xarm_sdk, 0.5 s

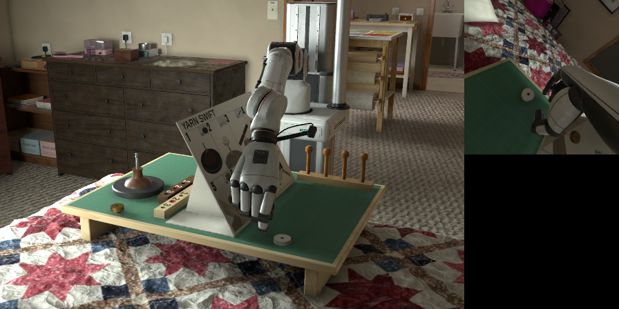R 918 245 803, 0 0 -100, 97 24 0, 28, tips 23 32 154, 23 102 157, 9 61 105, -14 57 94, -30 55 85. Base. Camera 2001 670 1348, -86 -41 -30, -43 90 0
arm.set_servo_cartesian([917.9, 244.9, 802.7, -179.9, 0.1, 103.8])
arm.set_gripper_position(175)
arm.move_thumb(23.1, 32.1, 154.4)
arm.move_index(23.2, 101.6, 156.5)
arm.move_middle(8.7, 61.4, 105.4)
arm.move_ring(-14.4, 56.9, 93.9)
arm.move_little(-30.5, 55.2, 84.9)
base.move(0.0, 0.0, 0.0)

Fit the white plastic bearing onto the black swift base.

arm.set_servo_cartesian([917.9, 246.3, 802.2, -179.8, 0.4, 103.8])
arm.set_gripper_position(177)
arm.move_thumb(23.1, 32.2, 154.4)
arm.move_index(23.5, 101.8, 156.2)
arm.move_middle(8.7, 61.4, 105.5)
arm.move_ring(-14.6, 57.1, 94.0)
arm.move_little(-30.4, 55.1, 84.5)
base.move(0.5, 38.0, 0.0)
